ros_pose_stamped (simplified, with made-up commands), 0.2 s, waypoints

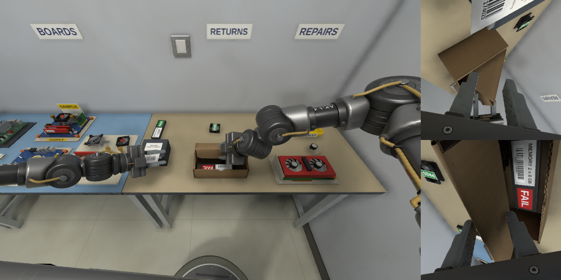R 538 -14 136, 48 41 -78, -84 -5 -54, 40. L 499 225 127, 54 -73 -42, 67 8 74, 33. Base. Head 4 47. Camera 129 6 640, 68 5 -73, 7 -100 0
right_pose: {position: {x: 0.5378, y: -0.0135, z: 0.1364}, orientation: {x: -0.723, y: 0.605, z: -0.055, w: 0.329}}
right_gripper: {position: 0.0401}
left_pose: {position: {x: 0.4988, y: 0.2253, z: 0.1272}, orientation: {x: 0.679, y: 0.497, z: 0.005, w: 0.541}}
left_gripper: {position: 0.0331}
base: {forward: 0.0000, left: 0.0000, turn_left: 0.000}
head: {pan: 0.070, tilt: 0.821}

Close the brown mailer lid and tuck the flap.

right_pose: {position: {x: 0.5215, y: -0.0155, z: 0.1142}, orientation: {x: -0.722, y: 0.600, z: -0.066, w: 0.339}}
right_gripper: {position: 0.0468}
left_pose: {position: {x: 0.4634, y: 0.2959, z: 0.1149}, orientation: {x: 0.667, y: 0.504, z: 0.155, w: 0.526}}
base: {forward: 0.0001, left: 0.0000, turn_left: 0.000}
head: {pan: 0.068, tilt: 0.822}
